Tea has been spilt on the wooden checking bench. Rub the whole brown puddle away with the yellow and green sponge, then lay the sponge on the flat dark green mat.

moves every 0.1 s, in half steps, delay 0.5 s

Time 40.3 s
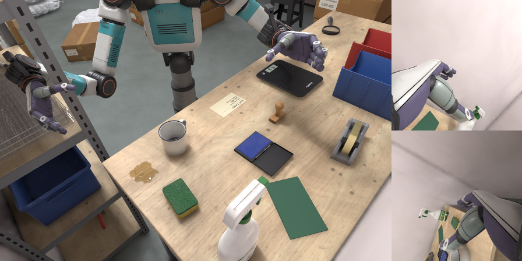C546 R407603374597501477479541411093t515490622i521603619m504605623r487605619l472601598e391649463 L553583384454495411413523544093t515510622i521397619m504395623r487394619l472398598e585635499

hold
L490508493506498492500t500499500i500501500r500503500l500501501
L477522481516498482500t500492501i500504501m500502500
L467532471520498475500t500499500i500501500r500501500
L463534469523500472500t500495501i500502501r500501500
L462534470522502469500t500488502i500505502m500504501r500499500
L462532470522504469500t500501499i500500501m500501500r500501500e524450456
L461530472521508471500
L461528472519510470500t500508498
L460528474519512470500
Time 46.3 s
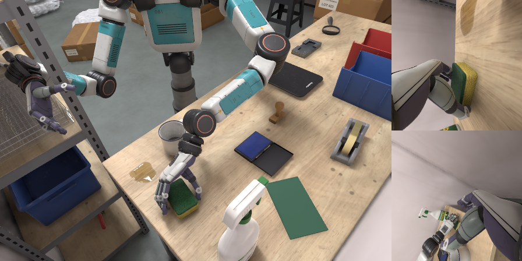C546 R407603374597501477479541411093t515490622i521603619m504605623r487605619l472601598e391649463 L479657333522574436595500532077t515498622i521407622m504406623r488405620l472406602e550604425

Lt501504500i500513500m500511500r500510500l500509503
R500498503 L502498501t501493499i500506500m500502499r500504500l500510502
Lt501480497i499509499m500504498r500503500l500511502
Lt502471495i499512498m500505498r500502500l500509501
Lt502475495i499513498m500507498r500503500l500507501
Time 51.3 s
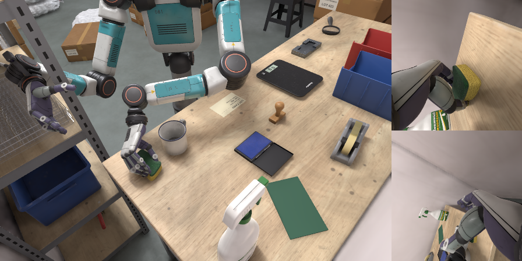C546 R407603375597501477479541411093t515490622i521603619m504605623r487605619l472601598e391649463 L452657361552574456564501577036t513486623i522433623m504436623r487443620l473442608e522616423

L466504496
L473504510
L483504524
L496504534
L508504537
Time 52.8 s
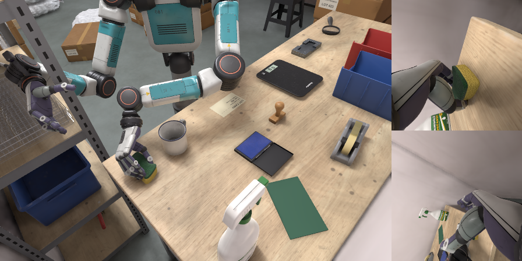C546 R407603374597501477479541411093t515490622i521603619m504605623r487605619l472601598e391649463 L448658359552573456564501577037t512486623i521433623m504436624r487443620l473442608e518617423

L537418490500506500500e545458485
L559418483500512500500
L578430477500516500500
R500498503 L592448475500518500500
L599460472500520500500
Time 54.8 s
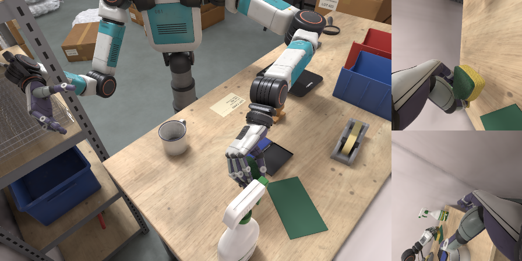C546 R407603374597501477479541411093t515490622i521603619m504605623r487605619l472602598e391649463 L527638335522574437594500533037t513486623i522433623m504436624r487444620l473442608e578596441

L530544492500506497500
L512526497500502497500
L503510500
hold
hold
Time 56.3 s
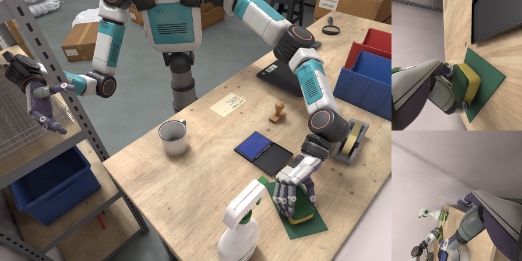C546 R407603374597501477479541411093t515490622i521603619m504605623r487605619l472602598e391649463 L553656326511574433599500516065t514496623i521415623m504416625r487417622l470417606e571606438

L499462504
R500498503 L498438516e534468517
L495422531e550456530
L495418545
L489424556
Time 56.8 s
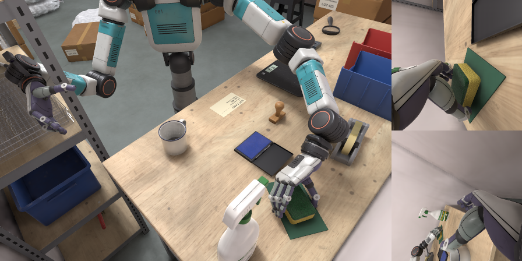C546 R407603374597501477479541411093t515490622i521603619m504605623r487605619l472602598e391649463 L553655326510574434599500516086t515503621i521402621m504402622r488402619l472404601e571607438

L488434558
L490450555
L494470535
L500488514
R503500500
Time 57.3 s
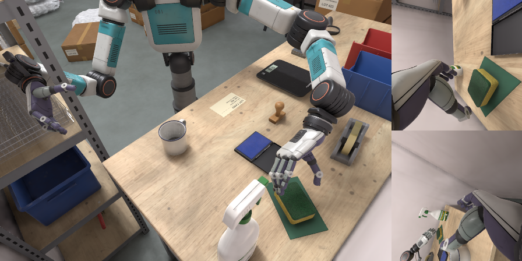C546 R407603374597501477479541411093t515490622i521603619m504605623r487605619l472602598e391649463 L552637334511574433599500516085t515503621i521402621m504402622r488402619l472403601e582598445

hold
hold
hold
hold
hold
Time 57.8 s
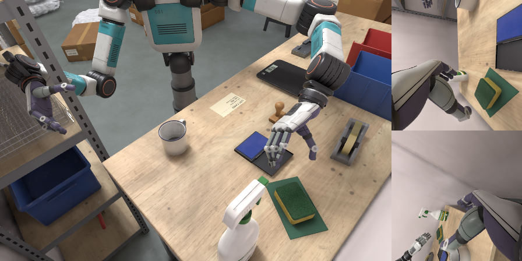C546 R407603374597501477479541411093t515490622i521603619m504605623r487605619l472602598e391649463 L550628343511574433599500516085t515503621i521402621m504402622r488402619l472403601e590593454

hold
hold
hold
hold
hold
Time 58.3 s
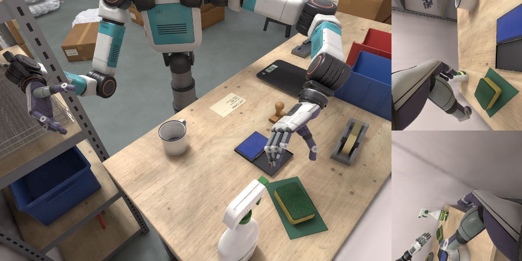C546 R407603374597501477479541411093t515490622i521603619m504605623r487605619l472602598e391649463 L550628343510574433599500516085t515503621i521402621m504402622r488402619l472403601e590593454

hold
L500498503
R499498502
L500500500
R501500498 L500500500
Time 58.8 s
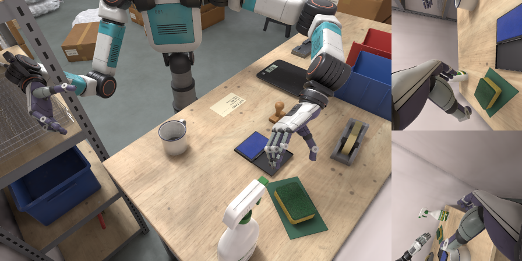C546 R407603374597501477479541411093t515490622i521603619m504605623r487605619l472602598e391649463 L550628343511574433599500516085t515503621i521402621m504402622r488402619l472403601e590593454

L502498501
hold
R500498500
R499498502
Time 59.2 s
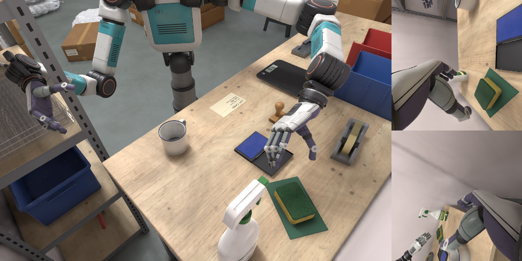C546 R407603374597501477479541411093t515490622i521603619m504605623r487605619l472602598e391649464 L550628343510574433599500516085t515503621i521402621m504402622r488402619l472403601e590593454

done
